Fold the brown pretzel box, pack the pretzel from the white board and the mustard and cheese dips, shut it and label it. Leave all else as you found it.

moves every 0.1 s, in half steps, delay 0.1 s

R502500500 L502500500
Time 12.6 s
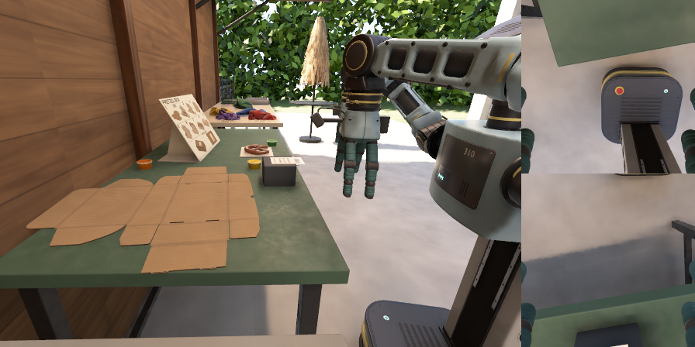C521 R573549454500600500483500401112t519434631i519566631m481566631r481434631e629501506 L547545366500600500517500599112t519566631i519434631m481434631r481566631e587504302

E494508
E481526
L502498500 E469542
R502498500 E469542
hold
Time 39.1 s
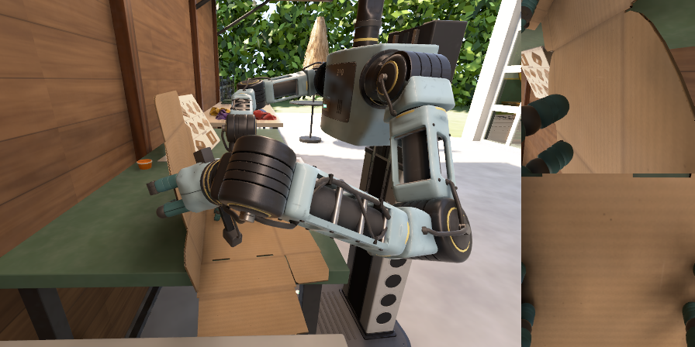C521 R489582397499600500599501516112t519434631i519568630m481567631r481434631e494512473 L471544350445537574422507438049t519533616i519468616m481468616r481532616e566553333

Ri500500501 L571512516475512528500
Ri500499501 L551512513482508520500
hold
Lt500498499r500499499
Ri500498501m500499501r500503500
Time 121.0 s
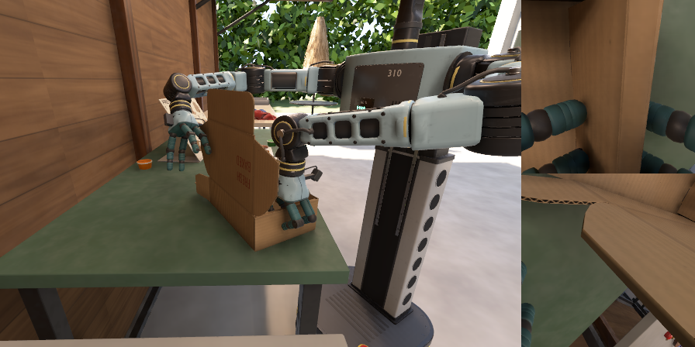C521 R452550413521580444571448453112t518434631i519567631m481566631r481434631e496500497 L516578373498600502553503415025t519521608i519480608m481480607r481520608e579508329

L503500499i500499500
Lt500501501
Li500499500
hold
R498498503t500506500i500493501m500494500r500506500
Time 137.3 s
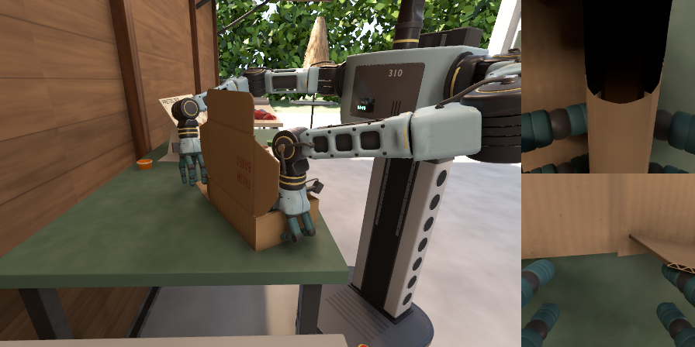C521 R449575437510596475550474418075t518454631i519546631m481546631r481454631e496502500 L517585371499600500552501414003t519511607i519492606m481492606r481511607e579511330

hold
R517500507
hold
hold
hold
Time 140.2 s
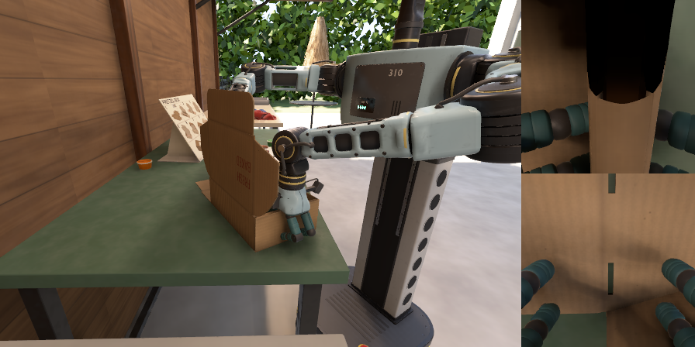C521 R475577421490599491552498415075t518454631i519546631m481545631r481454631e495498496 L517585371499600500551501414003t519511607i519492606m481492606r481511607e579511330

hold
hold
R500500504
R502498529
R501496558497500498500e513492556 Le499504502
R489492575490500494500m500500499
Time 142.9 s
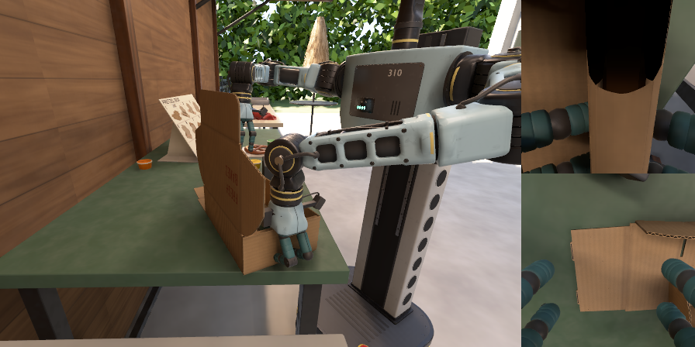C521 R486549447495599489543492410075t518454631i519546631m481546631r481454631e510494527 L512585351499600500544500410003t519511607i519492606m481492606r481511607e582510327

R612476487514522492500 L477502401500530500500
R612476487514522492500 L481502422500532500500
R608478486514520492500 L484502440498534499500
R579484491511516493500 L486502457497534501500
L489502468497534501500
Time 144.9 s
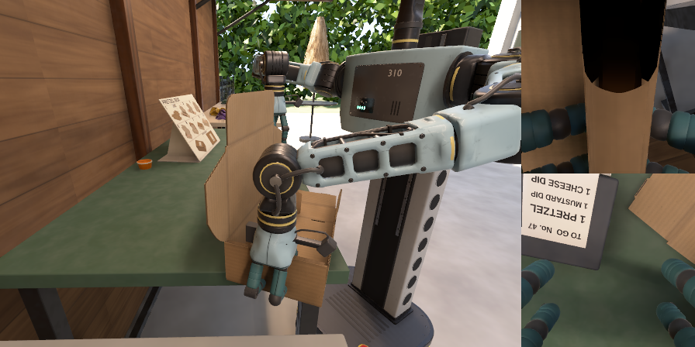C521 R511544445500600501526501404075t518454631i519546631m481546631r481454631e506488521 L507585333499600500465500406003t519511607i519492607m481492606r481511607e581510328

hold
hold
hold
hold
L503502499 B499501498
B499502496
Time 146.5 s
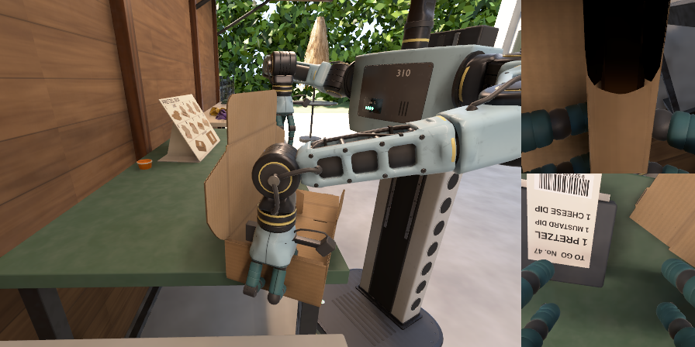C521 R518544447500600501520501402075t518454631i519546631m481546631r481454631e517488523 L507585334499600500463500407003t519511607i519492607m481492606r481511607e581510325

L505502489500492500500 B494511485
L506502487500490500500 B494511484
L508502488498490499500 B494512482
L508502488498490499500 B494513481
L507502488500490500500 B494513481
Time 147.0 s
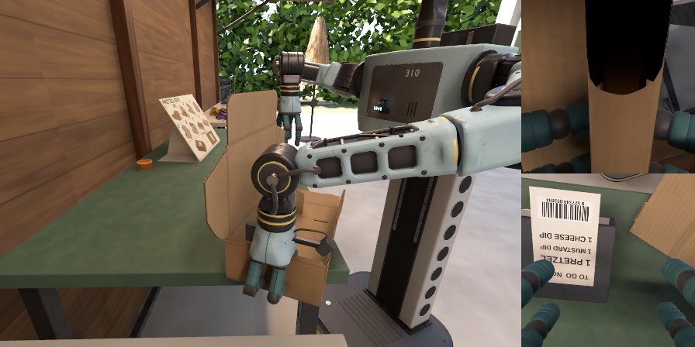C521 R525544449500600501513500401075t518454631i519546631m481546631r481454631e530488525 L506585334499600500463500407003t519511607i519492606m481492606r481511607e580510322

L508502486500488500500 B493513481
L506502485501488498500 B493514480
L508502486500488500500 B493515479
L508502484500488500500 B493515478
L508502484500488500500 B493515478
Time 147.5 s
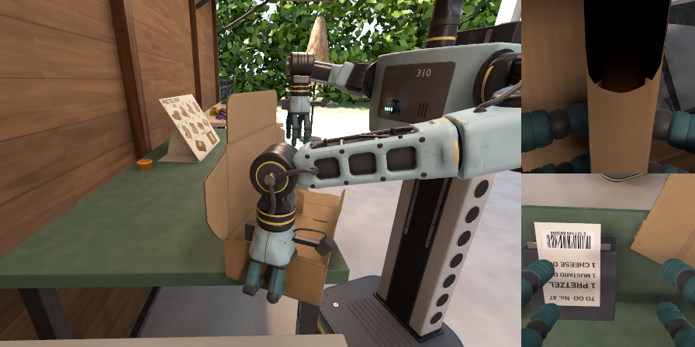C521 R532544450500600501506501400075t518454631i519546631m481546631r481454631e541488525 L506585334499600500462500407003t519511607i519492606m481492606r481511607e580510319

L507502484498488499500 B493515478
L507502483498488499500 B492515478
L507502483498488499500 B492515477
L508502486501486498500 B493516477
L508502485500486498500 B493516478
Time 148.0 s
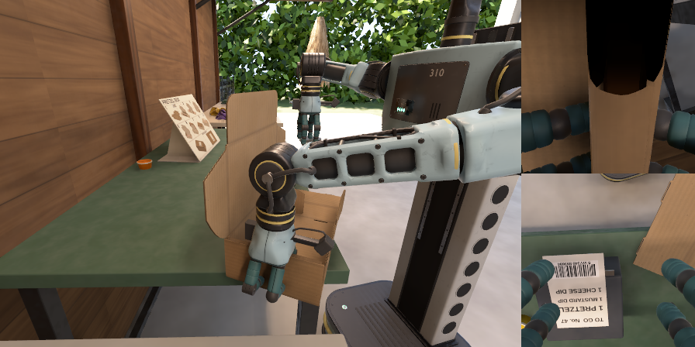C521 R540544452500600501498501400075t518454631i519546631m481546631r481454631e556488526 L506585334499600500462500408003t519511607i519492606m481492606r481511607e578510315

L506502483500486500500 B492516478
L508502481500488500500 B492515478
L507502483500488500500e503494495 B493515478
L509502483500486498500 B493515478
L507502483500486500500 B493515478
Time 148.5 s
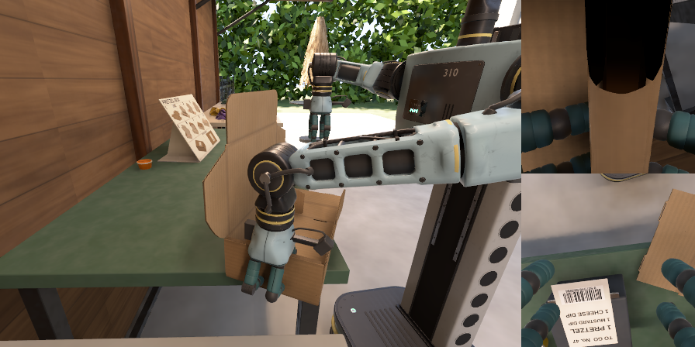C521 R549544452500600500489500401075t518454631i519546631m481546631r481454631e570488524 L506585335499600500462500408003t519511607i519492606m481492606r481511607e577510310

L509502483498488500500 B493515479
L506502485498488500500 B493514479
L506502485500488498500 B493514480
L508502485500488500500 B493513481
L507502485500488500500 B493513481
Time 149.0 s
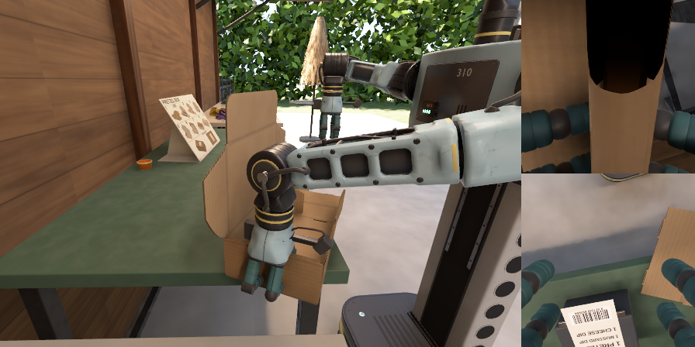C521 R558544451500600500481501402075t518454631i519546631m481546631r481454631e587488522 L506585335499600500462500408003t519511607i519492606m481492606r481511607e574509306

L507502486500488500500 B494513482
L507502486500490498500 B494512483
L507502486500490498500 B495511484
L506502488498490500500 B495511484
L506502488498490500500 B495510485
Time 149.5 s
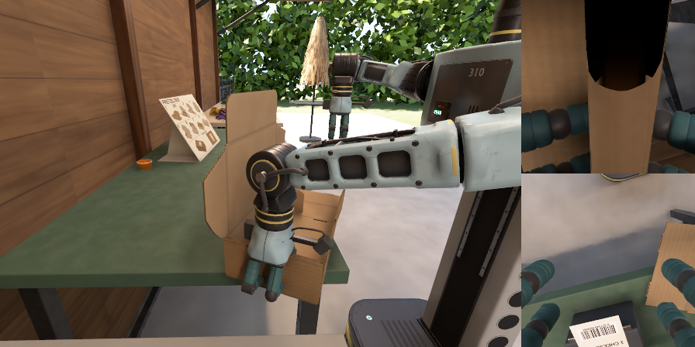C521 R564544451500600500475501403075t518454631i519546631m481546631r481454631e596488519 L506585335499600500462500408003t519511607i519492606m481492606r481511607e573509303

L504502488500492500500 B495509486
L504502490500492500500 B496508488
L504502492 B496508489
L504502492500494500500 B497507490
L504502492500494498500 B497506491
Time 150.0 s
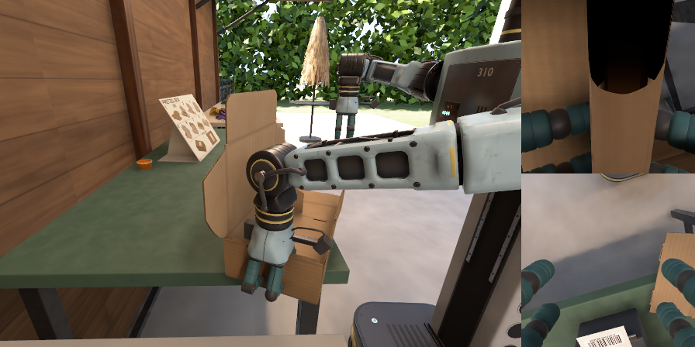C521 R569544450500600500470501405075t518454631i519546631m481546631r481454631e606488516 L506585335499600500462500408003t519511607i519492606m481492606r481511607e571509300

L504502494500494498500 B497505492
B498504494
L504502496498496500500 B498504495
B499503496
B499502497
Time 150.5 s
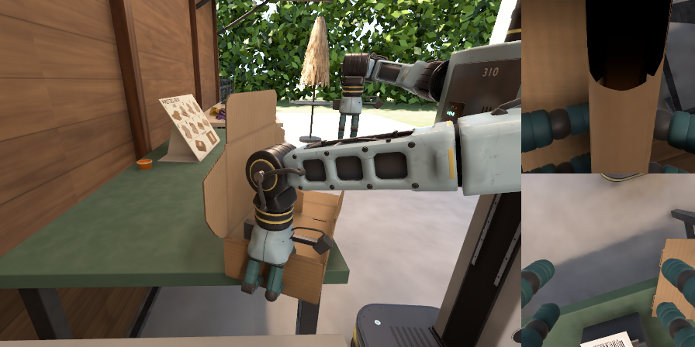C521 R571544449500600500468501405075t518454631i519546631m481546631r481454631e609488515 L506585335499600500462500407003t519511607i519492606m481492606r481511607e571509299

L502502498500498500500
hold
hold
R501502492 L502500500500500500500
R507520451492492501500
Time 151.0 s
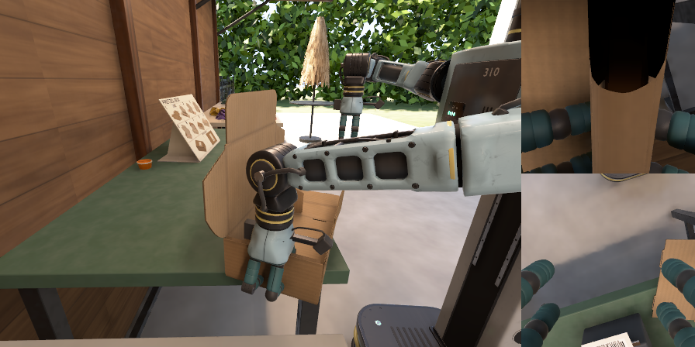C521 R572544449500600500468501405075t518454631i519546631m481546631r481454631e610488515 L506585335499600500463500407003t519511607i519492606m481492606r481511607e571509298

R510540405486486503500
R515556369480480503500
R516564351476478504500e395502433
R518568346474476504500
R516572351474478504500
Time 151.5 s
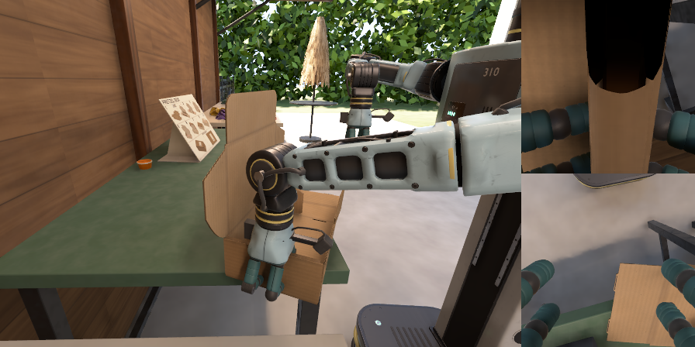C521 R573554426499599490479490403075t518454631i519545631m481546631r481454631e593488504 L506585335499600500462500407003t519511607i519492606m481492606r481511607e571509298

R505582373478482503500
R493590402482486503500
R479596433e450548441
R469594458
R457570485
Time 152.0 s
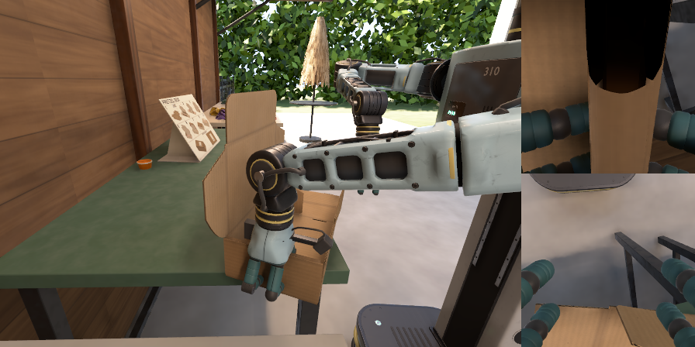C521 R572569408500598481488481403075t518454631i519545631m481546631r481454631e581494492 L506585335499600500462500407003t519511607i519492606m481492606r481511607e571509298

R446542508
R440518528
R438506538
R438502538502504500500
R434500531504506500500
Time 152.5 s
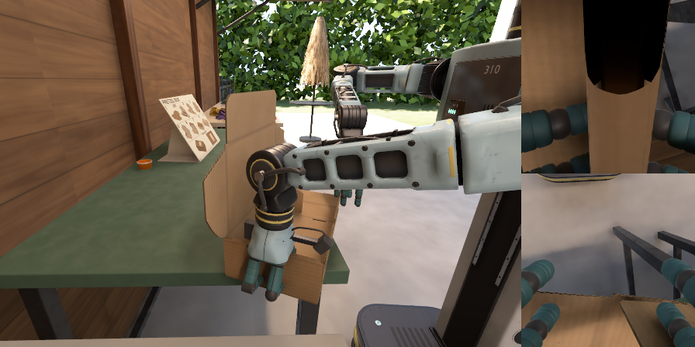C521 R560577411500598479488479403075t518454631i519545631m481546631r481454631e580498492 L506585335499600500463500407003t519511607i519492607m481492606r481511607e571508299

R431502515508510499500
R428502501510514497500
R431504483510516497500 Lt500492493i500515485r500484486
R436502468512516497500e462500436
R447502453512520499500m500501500e461500422
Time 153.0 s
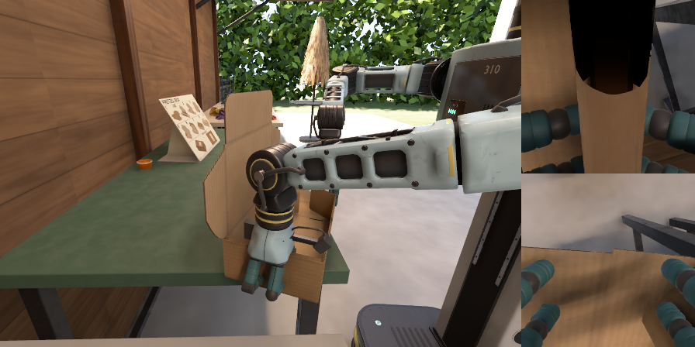C521 R546577411500599485480486403075t518454631i519545631m481545631r481454631e576499485 L506585335499600500463500407003t519510607i519491607m481492606r481511607e571508299

R458502447514522501500e462498416 L502500500
R470504440514526501500e466500416
R478504437512526501500e472502416
R487502433508520501500i500501500
R497500432
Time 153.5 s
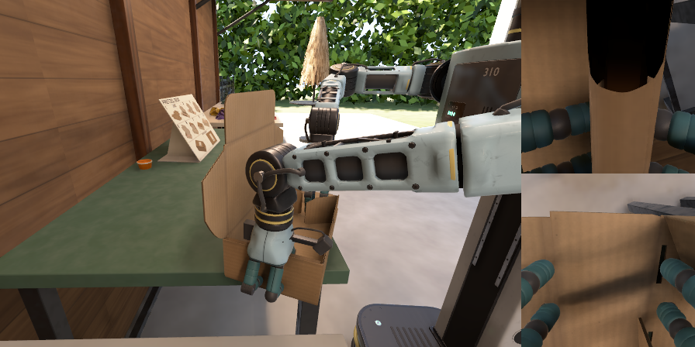C521 R540578401499600494466494406074t518454631i519545631m481546631r481454631e570499472 L506585335499600500463500407003t519511607i519492606m481492606r481511607e571509298

R506500439
R513500451
R512500469
Ri500501500
hold
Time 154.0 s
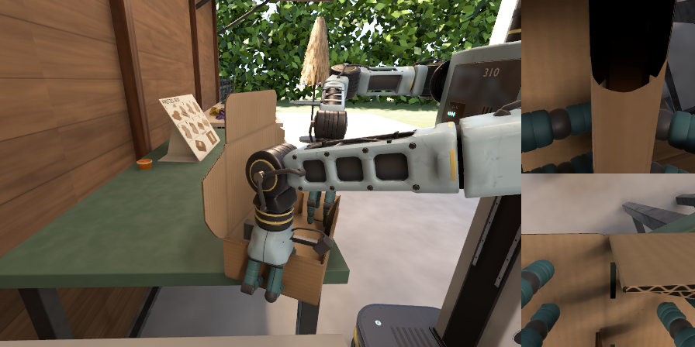C521 R540578391499600495463495407075t518454631i519545631m481546631r481454631e568500462 L506585335499600500462500407003t519511607i519492606m481492606r481511607e571509298

hold
Ri500501500
R501498508
R496498534
R492498565500496500500
R498498582496488500500
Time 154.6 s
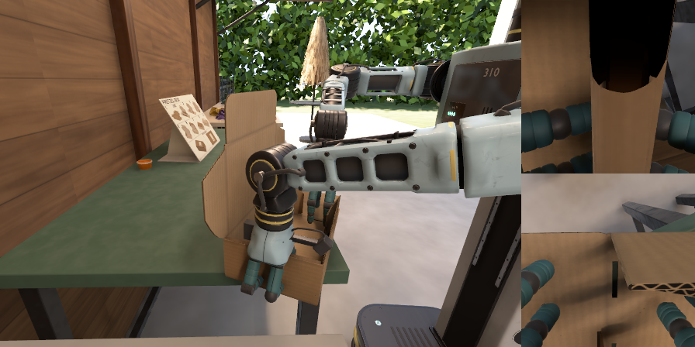C521 R540578393499600495463495407076t518454631i519546631m481546631r481454631e568500462 L506585335499600501462500407003t519511607i519492606m481492606r481511607e571509298

R508496582492482501500e522492583
R510496557492484501500
hold
R505498514i500499500
hold
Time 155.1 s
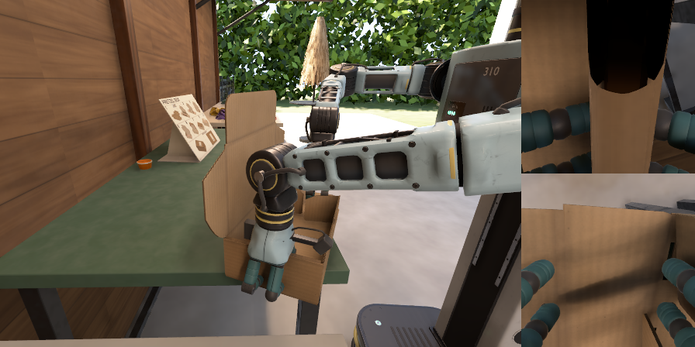C521 R541578404499600491471491405076t518454631i519546631m481546631r481454631e571499475 L506585335499600500462500407003t519511607i519492606m481492606r481511607e571509298

R502500502500498500500
hold
hold
R525492536488508505500 Lt500493495i500511490m500511491r500487490
R549484573475514512500 Lt500497498i500504497m500504497r500495497
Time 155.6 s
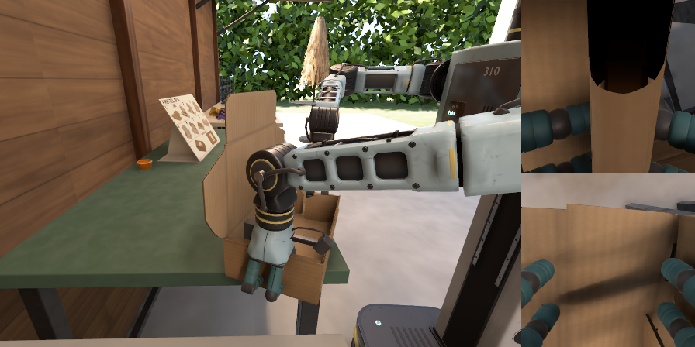C521 R541578405499600490472490405075t518454631i519546631m481546631r481454631e572499476 L506585335499600500462500407003t519511607i519492606m481492606r481511607e571509298

R569476602465520516500 Lt500501500i500499500m500499500r500501500
R580476613459522517500 L502492502t500503500i500497500m500497500r500503500
R580482613457522519500 L502462502t500505500i500495500m500495500r500505500
R578494611455522519500 L502424500t500515503i500483503m500483503r500515503
R569520604453520523500 L502392500t500527514i500470516m500469516r500530516
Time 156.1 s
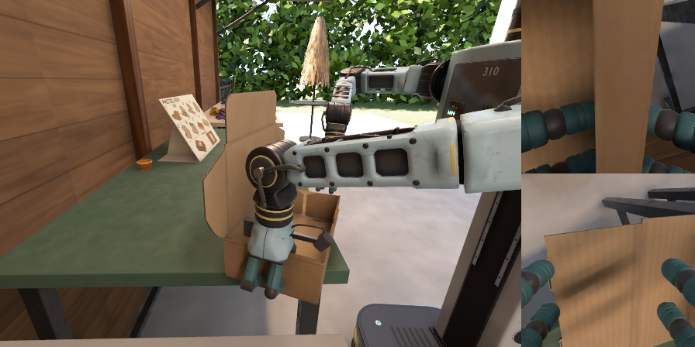C521 R553574424485593468462464415075t518454631i519545631m481546631r481454631e591499504 L506582335499600500462500407012t519515608i519488607m481488607r481515608e571508298

R560546594451518523500 L504380502t500531522i500466523m500466523r500533522
R548568585450514525500 L513384521t500521518i500475519m500475519r500524518
R539578574452512525500m500499500 L525396542r500512510
R524578557461508523500 L536418562500500498500t500503503i500495504m500495504r500504504e491464511
R511574537473506520500 L543438573
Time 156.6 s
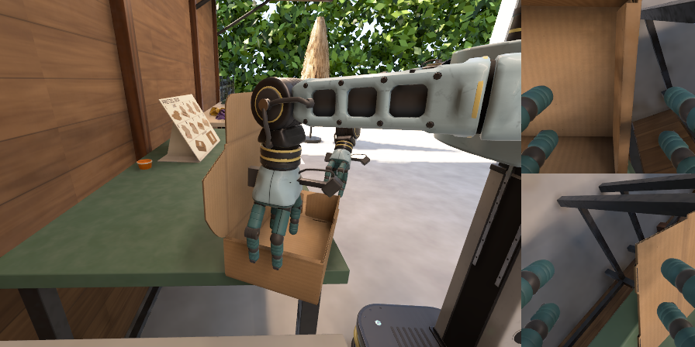C521 R563586441467572439463431438075t518454631i519545631m481546631r481454631e627505520 L509559340498600500463500407079t519547630i519453630m481452630r481548630e572499295

R499572520481502515500 L545458579i500499501
R495578508483498513500 L547490577
R492582499483494513500 L547522573
R485572483483496513500 L528558552500500498500
R478556465487496511500 L504584530
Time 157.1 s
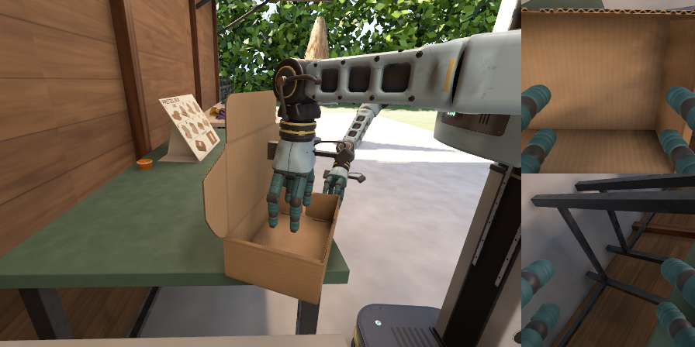C521 R563600443463562431470421446075t518454631i519545631m481546631r481454631e626512519 L516557354499600500463499407081t519548631i519452631m481451631r481549631e570498298

R470532448491498509500e480570473 L483598509
R466514438e472554476 L476602498
R473502450498500502500e475534482 L480592495
L486576495
R495496484 L492564497
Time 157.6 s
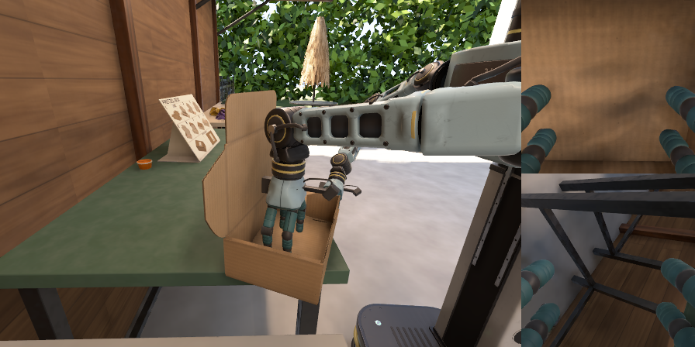C521 R557605434461556427474417450075t518454631i519545631m481546631r481454631e622525514 L513575356500600500463500407081t519548631i519452631m481451631r481549631e567505303

R500498494 L494554498
L496540498
L498524498
hold
hold
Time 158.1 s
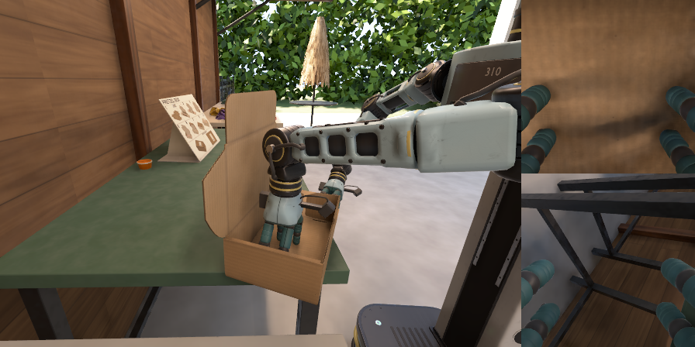C521 R557605433461556427474417450075t518454631i519545631m481546631r481454631e621526514 L512581356499600500462500407081t519549631i519451631m481451631r481549631e567509305

hold
R498500498
R498498498 Lt500500501
R498478500 L498520498498500494500
R496452500498500500500 L498520498495500490500e490500523
R496430502498498500500 L498520498493500484500
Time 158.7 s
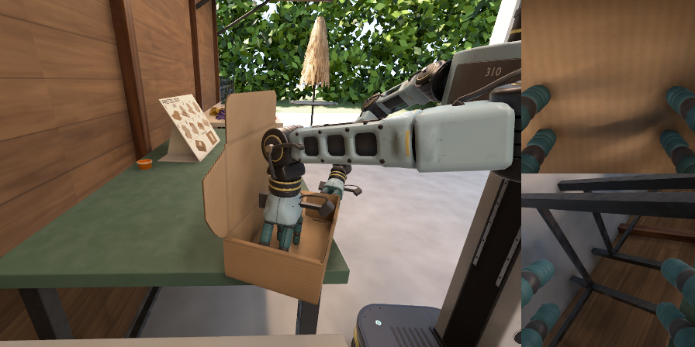C521 R557602433461556427474417451075t518454631i519545631m481546631r481454631e621524515 L512581356501600499462500407081t519549631i519452631m481452631r481549631e566509307

R496418502 L498518496493500480500
R492414499498496500500i500501500 L498518496491500479500r500499501
R485414493498494500500 L498518498490500477500m500500501
R479414485498490500500 L498520498490500477500
R475416482498490500500 L500520498491500479500
